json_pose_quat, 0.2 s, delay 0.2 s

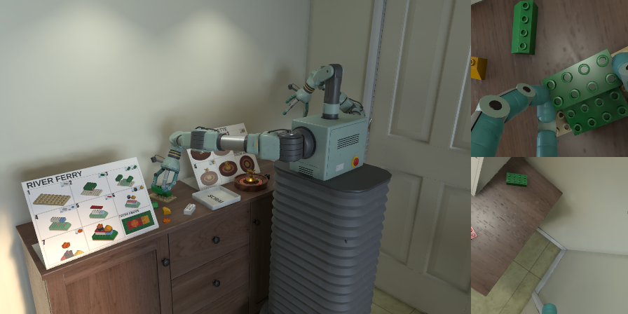R 528 -377 343, 57 10 -82, 18 -98 0, 142, tips 0 -82 147, 71 41 147, -71 41 147. L 613 423 60, -13 49 -86, 96 27 0, 39, tips 0 67 146, 5 -5 146, -5 -6 147. Base. Camera -763 1183 728, 71 -63 -32, -66 -75 1
{"right": {"position": [0.528, -0.377, 0.343], "rotation": [0.028, -0.949, -0.084, -0.301], "gripper": 0.142, "thumb": [0.000, -0.082, 0.147], "index": [0.071, 0.041, 0.147], "middle": [-0.071, 0.041, 0.147]}, "left": {"position": [0.613, 0.423, 0.060], "rotation": [0.208, -0.585, -0.768, -0.158], "gripper": 0.039, "thumb": [0.000, 0.067, 0.146], "index": [0.005, -0.005, 0.146], "middle": [-0.005, -0.006, 0.147]}, "base": [0.000, 0.000, 0.000]}

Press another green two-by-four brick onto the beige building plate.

{"left": {"position": [0.614, 0.419, 0.038], "rotation": [0.232, -0.573, -0.770, -0.156], "gripper": 0.047, "thumb": [0.000, 0.030, 0.143], "index": [-0.027, 0.015, 0.114], "middle": [0.028, 0.018, 0.113]}}
